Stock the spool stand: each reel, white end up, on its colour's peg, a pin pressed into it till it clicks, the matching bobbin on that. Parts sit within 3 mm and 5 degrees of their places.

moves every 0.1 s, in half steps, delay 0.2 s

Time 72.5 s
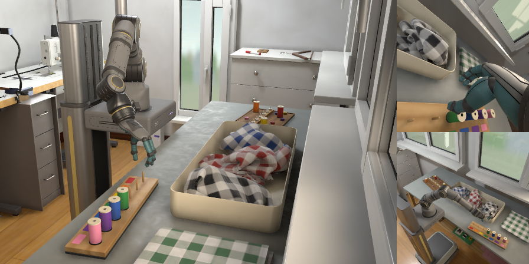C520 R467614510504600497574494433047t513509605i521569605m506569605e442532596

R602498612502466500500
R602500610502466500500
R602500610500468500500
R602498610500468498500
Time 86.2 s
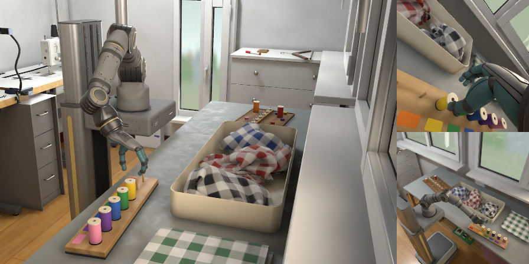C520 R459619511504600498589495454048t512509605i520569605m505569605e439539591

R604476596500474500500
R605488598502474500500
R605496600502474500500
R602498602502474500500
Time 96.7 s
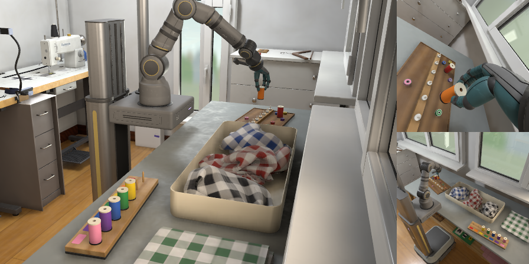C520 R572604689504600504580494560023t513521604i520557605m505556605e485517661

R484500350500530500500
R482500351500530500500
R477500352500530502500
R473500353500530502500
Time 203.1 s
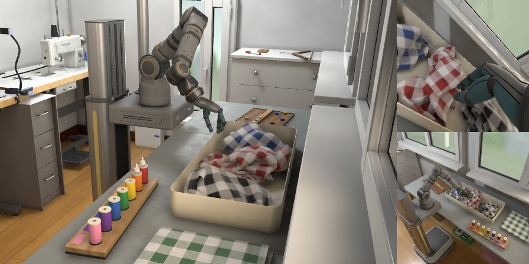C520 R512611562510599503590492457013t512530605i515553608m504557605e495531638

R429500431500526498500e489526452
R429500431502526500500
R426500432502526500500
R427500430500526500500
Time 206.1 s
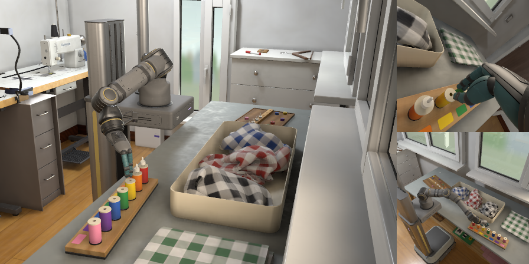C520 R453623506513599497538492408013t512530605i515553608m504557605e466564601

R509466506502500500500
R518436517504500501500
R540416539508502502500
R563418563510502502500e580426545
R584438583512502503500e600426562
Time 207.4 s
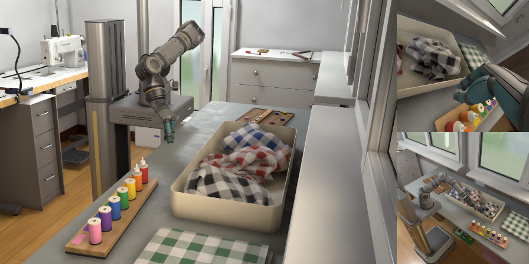C520 R484607538510599509535505406013t512530605i515553608m504557605e497539629

R602500604508504502500e539478607
R602500604506504500500e533484609
R602498604506504500500e524486611
R599500605e517492612
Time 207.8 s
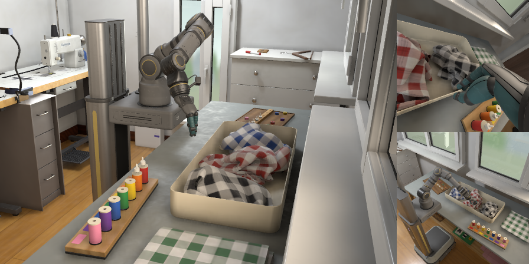C520 R501608555509599513533509406013t512530605i515553608m504557605e504535647

R599500607502504499500e513498614
R597500607e508504615
R597500609500504498500e502512614
R597500609500504498500e498518615
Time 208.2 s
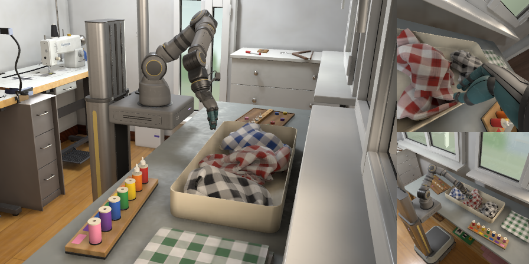C520 R517607572510598515531511406013t512530605i515553608m504557605e506534666

R596500611499504498500e492526614
R594500612499504498500e488534613
R594500612497504497500e483542609
R592500612497504497500e480548604
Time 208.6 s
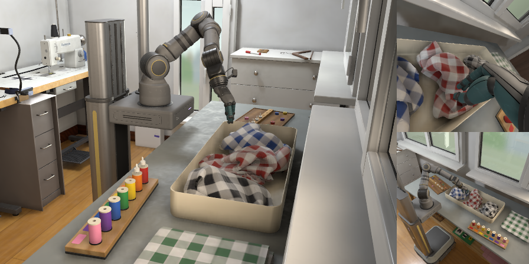C520 R533608590512598514529510405013t512530605i515553608m504557605e505538684

R589500613495504497500e475554599
R589498615495506497500e473560592
R586500616495506497500e471564583
R586500616495506497500e471566573
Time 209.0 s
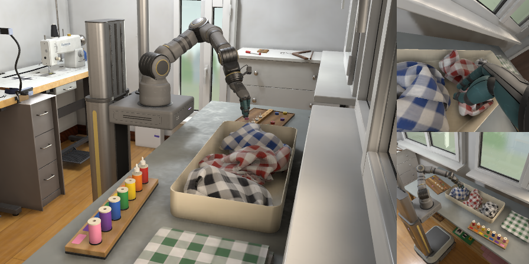C520 R548608609513599511527507404013t512530605i515553608m504557605e502546701

R583500613493506496500e472566563
R577500606493506496500e478560548
R564500592495504497500e481550536
R542500562
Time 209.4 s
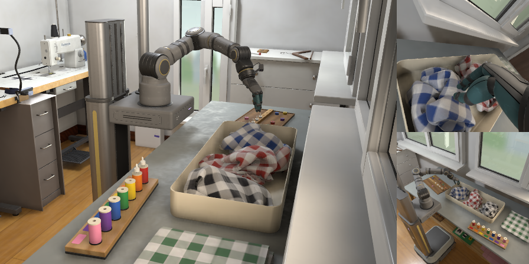C520 R562607628515599506523503403013t512530605i515553608m504557605e497557712

hold
hold
R500500498500500500500
R500500498
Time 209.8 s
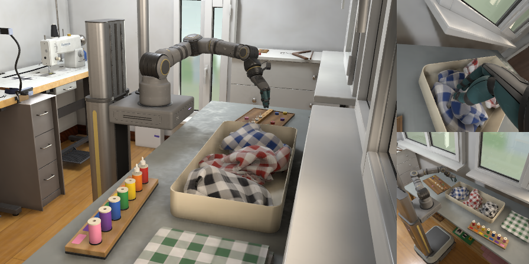C520 R568607638516599504522500402013t512530605i515553608m504557605e495561715

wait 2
Rt500499500i500502500
Rt500491502i500511501m500494497
Rt500477502i499522500m501484482
Rt501467500i498532497m501480466
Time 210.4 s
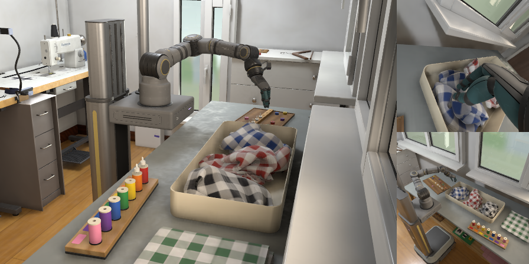C520 R569608638516599504522500402015t512528605i515554608m504556605e495561715

Rt501471498m500487464
Rt501479496m500495478
Ri499508497m500500489
Rm501500496
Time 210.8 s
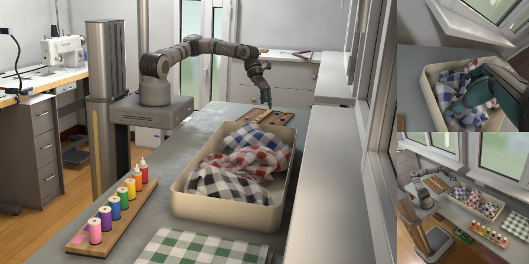C520 R569608638516599504522500402053t513495605i513585605m504536567e495561715

Rm501500497
B500503500
B500511500
B500523500
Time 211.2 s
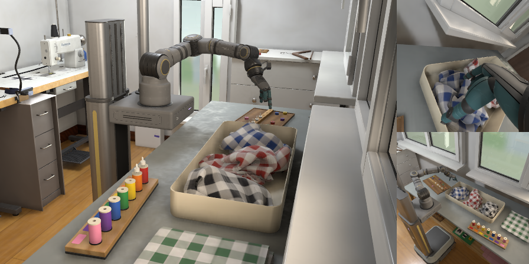C520 R569608638516599504522500402059t513490603i513585605m505536563e496561715

B500536500
B500547500
B500556500
B499563501
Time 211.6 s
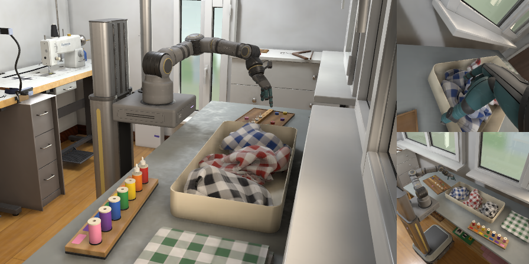C520 R572608650516599504522500402059t513490603i513585605m505536562e499561727

B499569501
B500571500
B500571500
B500567500
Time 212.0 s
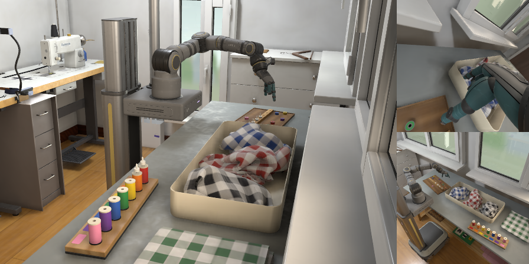C520 R580607676516599504522500402059t513490603i513585605m505536562e507561753

B500563501
B500555500
B500546500
B500535500
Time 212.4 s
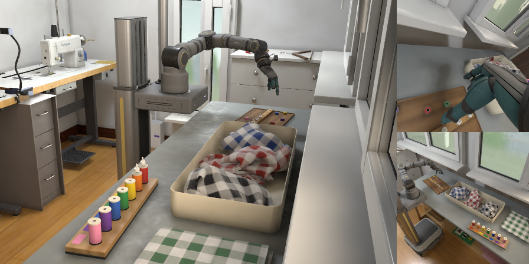C520 R588608701516599504522500402059t513490603i513586605m505536562e515561777

B500523500
hold
hold
hold
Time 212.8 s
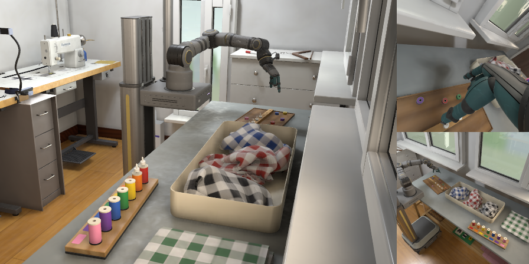C520 R591608711516599504522500402059t513490603i513586605m505536562e518561787

hold
hold
hold
hold
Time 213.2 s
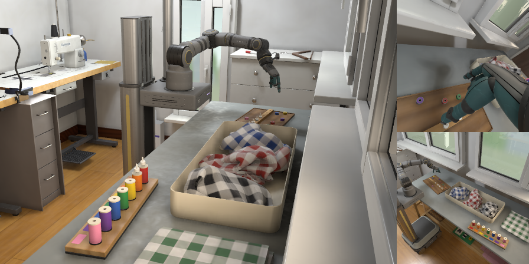C520 R591608710516599504522500402059t513490603i513586605m505536562e518561787

hold
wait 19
R523518516502502490500t500507502i500498501
R547540534503504480500t500513502i500492501
R573562555505506470500t500516501i500488501
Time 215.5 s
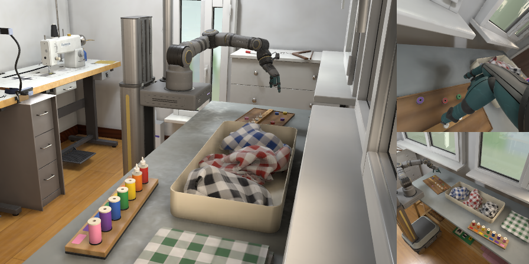C520 R591608711517598504522500402059t513491603i513587605m505536562e518561787

R587572565505508464500t500512500i500488500
R594578571506510460500t500510500i500490500e502572509
R598580572506510458500t500511500i500489500e505582505
R601582566506508458500t500512500i500489500e510592494
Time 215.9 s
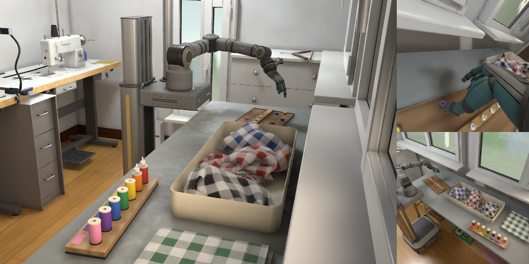C520 R603617719532595505518499402037t513506605i513574606m505536562e518567788

R603582557506508458500t500506500i500493500
R609584544506508458500t500504499i500496499
R607584533508508461500t500499500i500497500
R598574520505506470500t500499500i500498500
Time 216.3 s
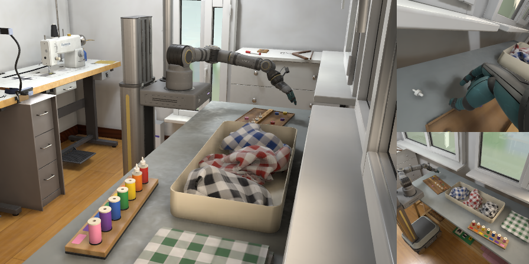C520 R623631731555583506512499401020t513517605i513563605m505536562e520585787

R578558511505502481500t500505499i500493499m500500499e543546443
R550534504t500502500i500498500m500501500
R525514500501500496500t500504499i500496499m500501500
Rt500508499i500492499m500500498
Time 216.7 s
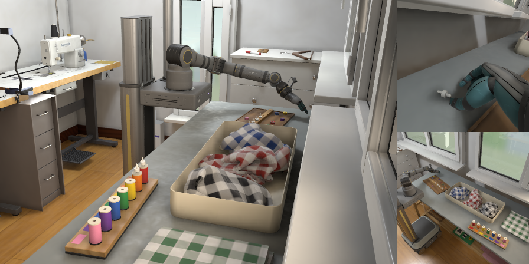C520 R637642734566575506509500400016t513519604i513558605m505536562e527594778

Rt499500500i500502500m500500501
R500498498t500498501m500500501
hold
hold
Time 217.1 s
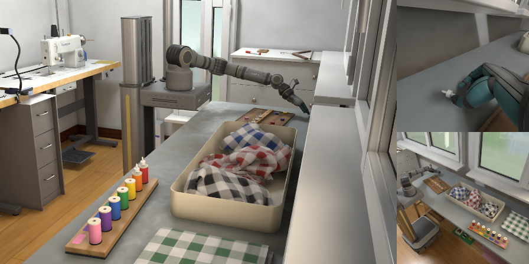C520 R638642734566574506509500400014t513521604i513557605m505537562e528595777

R511504499
R521510499
R529516499e523502467
R527518499e523502467
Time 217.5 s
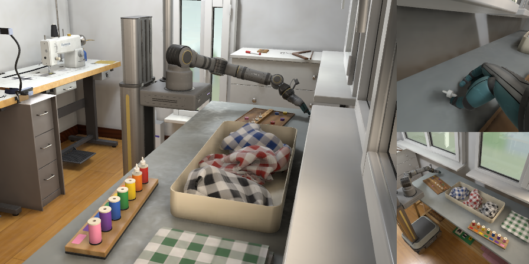C520 R639643734566575506509500400017t513519605i513560605m505537563e529595775

R521520499
R513520499
R506516500
hold
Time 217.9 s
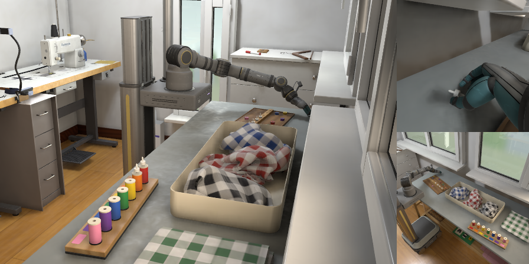C520 R643646734566575506509500400017t513519605i513560605m505537563e532596770

hold
R499500498
hold
hold
Rt499500499
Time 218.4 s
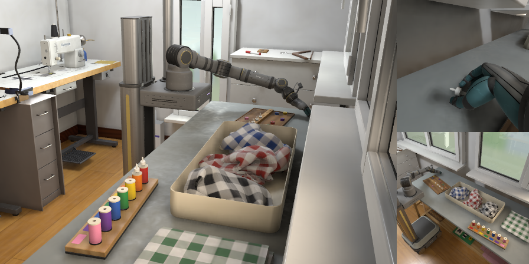C520 R643647734566574506509500400017t513519604i513560605m505537563e532597769

Rt498500499
hold
R499500496
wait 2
Rt499500500
Rt499501501
hold
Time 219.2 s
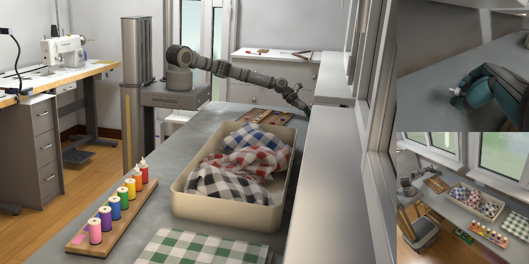C520 R643647734567574506509500400017t513519605i513560605m505537563e532597769

Rt498501501
Rt499505500i499496500
Rt500506499
Rt500507499i500496500
Ri500495500
Rt499504500
Ri500495500
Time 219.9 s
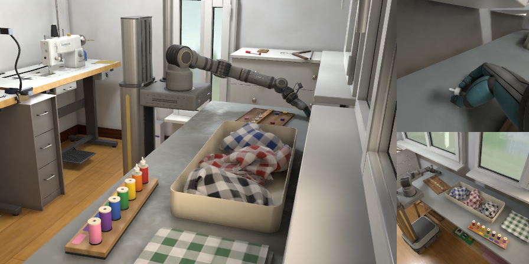C520 R643647734566574506509500400010t513524604i513556605m505537563e532597769

Rt499503500i500495500
Rt500504500i501495500
Rt500502499i501497499
Rt500507498i501493498m500500498
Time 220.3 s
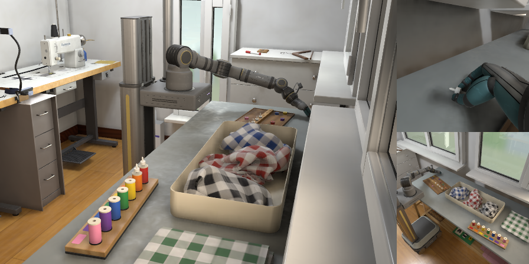C520 R643647734566574506509500400006t513526605i513552606m505537563e532597769

R500500498t500511496i501489496m500500497
Rt500508497i501493497
R497492497t500507498i501494498m500500497
R490478498t500504499i501496499
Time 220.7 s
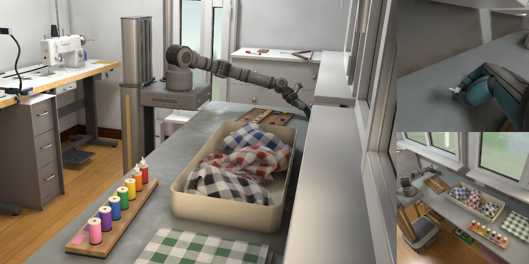C520 R643647734566574506509500400004t513527604i513551605m505537560e532597769

R482466498500498502500m500500497
R470462497500496510500
R465466493499492520500m500500497
R467474494496488532500t500505499
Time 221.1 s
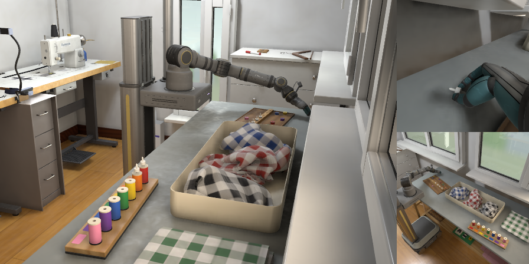C520 R642644734566575506510500400005t513527604i513551605m505537558e531594773

R472480495494486540500t500507498i500494498
R476482496493484546500t501508498i501493498m500500498
R476482496493482546500t500505499i500496499m500500499
R476480498491478545500t501504499
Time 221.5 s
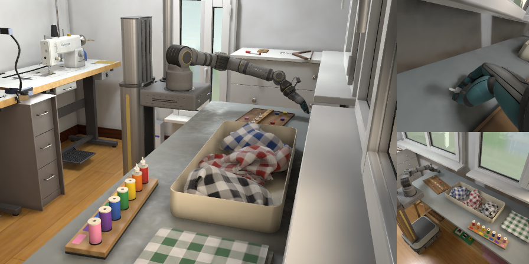C520 R636640733552585508516500401005t513527604i513551605m506537555e531585775

R473480500489478543500m500500501
R472480503487476542500
R471482509488474540500
R469484515486472538500
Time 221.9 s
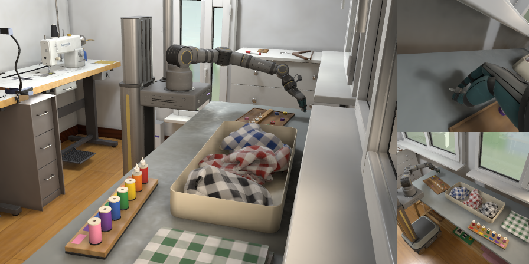C520 R631638733528596508528500404005t514527604i513552605m506537555e533580773

R468486521487470534500
R468488529486466532500e486492521
R468490535485462527500
R468494544486458523500
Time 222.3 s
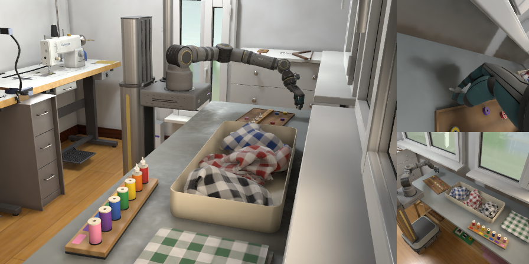C520 R625636736506600503543500410005t514527604i513552605m506537555e533576774

R469496548490456516500
R468498552496454507500
R467498549502452500500
R468498548507452496500t500506499i501494498
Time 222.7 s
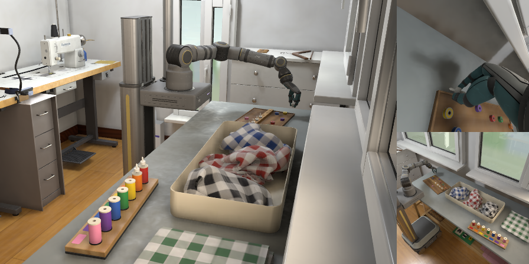C520 R620635743494600495563500422005t514527604i513552605m506537555e527574781

R468498544511454490500t500507498i501493497m500500499
R471500540516458487500t500508497i501492497
R473500534522460487500t501510497i502491497m500500498
R476500531526462486500i502490497
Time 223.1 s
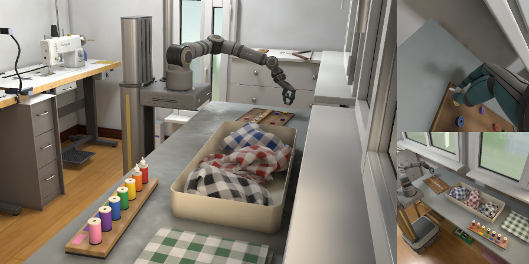C520 R615634751498600498581500442004t513527604i513551605m506537555e520563786

R477500527530462487500t501511497i502489497e514376411
R479500526530466487500e520390394
R480500524530468489500t501509497i501490497e521424406
R483502520532468489500t501510497i501489496
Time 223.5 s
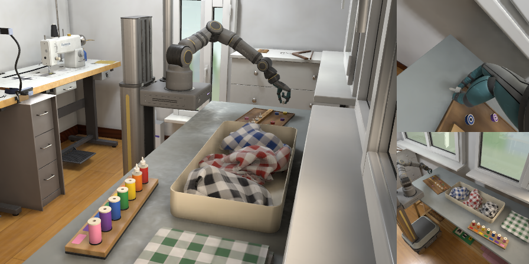C520 R611635757505599513592501461004t513528604i514551605m506537553e521544774

R485508519533468490500t501507498i501493498
R490512516538468489500t501506498i501494498
R493518511540470489500t500504499i500496499
R494520507541470492500t500505499m500500501
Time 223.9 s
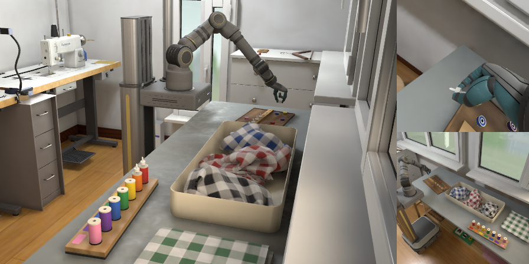C520 R608636761506595532597501477004t514528604i513551605m506537553e524540767

R495524503542472496500t500506498i501494498
R498526501542472498500t500505498i501495498
R499530498539476500500t500504499
R499534498529482499500m500500501
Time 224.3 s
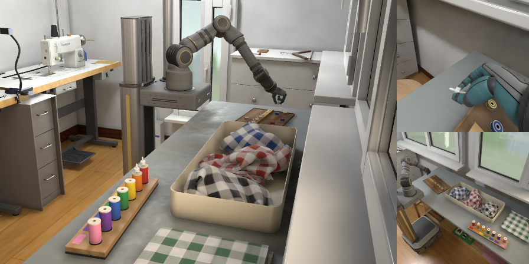C520 R607639764503585553600500494004t514527604i513551605m506537554e531546761

R499534496521488499500
Ri500496499
R500512498
Rm500500501
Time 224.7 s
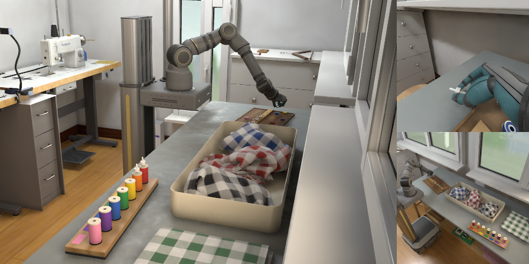C520 R607644764497575566600500504005t513527604i513551605m506537554e537554756

hold
hold
R513498497500502500500
R528500497500506500500
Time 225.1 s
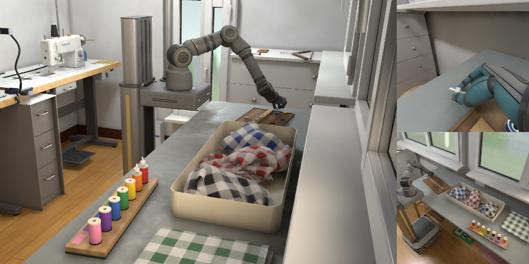C520 R607645764497574567600500505005t513527604i513551605m506537555e537554756

R540500496500508500500
R546502497500508500500
R546502497500508500500
R542504496500508500500
